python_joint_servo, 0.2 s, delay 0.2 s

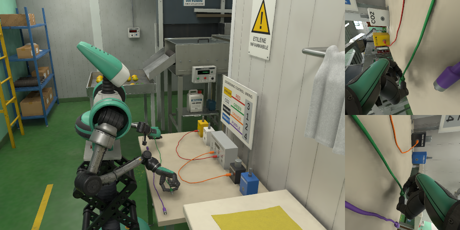R joints -28 25 -22 134 -49 -80 20, 301 -292 24, 3 -73 -69, 100 0 4, 3, tips 18 34 106, 19 59 108, 6 43 71, -10 40 63, -21 39 57. L joints -26 43 -15 134 -29 -81 23, 319 349 24, 1 73 -69, -100 6 4, 3, tips 18 -33 106, 19 -59 108, 7 -43 71, -10 -40 63, -21 -39 57. Torso joints 290. Base. Camera 52 -1428 879, 21 91 -35, 98 -22 -1
right.servo_j([-0.484, 0.443, -0.385, 2.338, -0.856, -1.402, 0.353])
right.gripper.move(0.003)
right.move_thumb(0.018, 0.034, 0.106)
right.move_index(0.019, 0.059, 0.108)
right.move_middle(0.006, 0.043, 0.071)
right.move_ring(-0.010, 0.040, 0.063)
right.move_little(-0.021, 0.039, 0.057)
left.servo_j([-0.453, 0.744, -0.263, 2.339, -0.507, -1.405, 0.394])
left.gripper.move(0.003)
left.move_thumb(0.018, -0.033, 0.106)
left.move_index(0.019, -0.059, 0.108)
left.move_middle(0.007, -0.043, 0.071)
left.move_ring(-0.010, -0.040, 0.063)
left.move_little(-0.021, -0.039, 0.057)
torso.move(0.290)
base.move(0.000, 0.000, 0.000)

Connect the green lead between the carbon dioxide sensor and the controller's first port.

right.servo_j([-0.231, 0.419, -0.432, 2.386, -0.754, -1.435, 0.093])
right.gripper.move(0.000)
right.move_thumb(0.019, 0.045, 0.100)
right.move_index(0.021, 0.048, 0.102)
right.move_middle(0.006, 0.043, 0.066)
right.move_ring(-0.010, 0.040, 0.059)
right.move_little(-0.021, 0.039, 0.053)
left.servo_j([-0.150, 0.761, -0.251, 2.367, -0.248, -1.503, 0.058])
left.gripper.move(0.000)
left.move_thumb(0.019, -0.046, 0.099)
left.move_index(0.021, -0.047, 0.101)
left.move_middle(0.007, -0.043, 0.066)
left.move_ring(-0.010, -0.040, 0.059)
left.move_little(-0.021, -0.039, 0.053)
